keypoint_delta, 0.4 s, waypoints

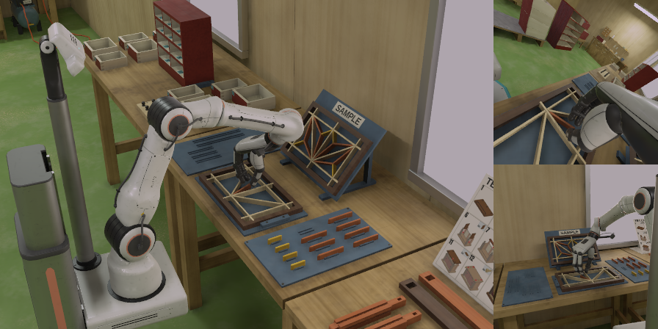R -20 1185 1888, -5 100 6, -75 -8 66, 14, tips 21 47 176, 33 83 179, 9 82 178, -14 61 79, -31 59 73. Base. Camera 1233, -1 51 86, 100 2 0

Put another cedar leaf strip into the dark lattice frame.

R565482423493500504504500502t500503500i501501499m500500500r501496510l501497510 B500500500
